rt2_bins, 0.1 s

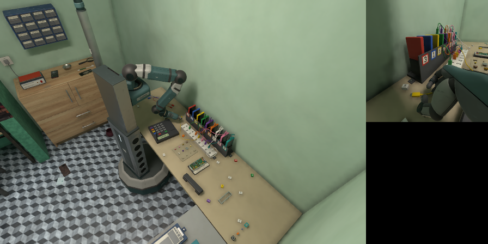R 333 -187 34, 68 8 -72, 12 -99 0, 10, tips 17 29 106, 17 65 108, 7 43 74. Base. Camera -541 -1028 1249, 51 46 -73, 68 -73 1

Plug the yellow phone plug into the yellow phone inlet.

0 128 128 128 129 127 128 228 128 128 128 128 128 128 128 128 128 128 128 128
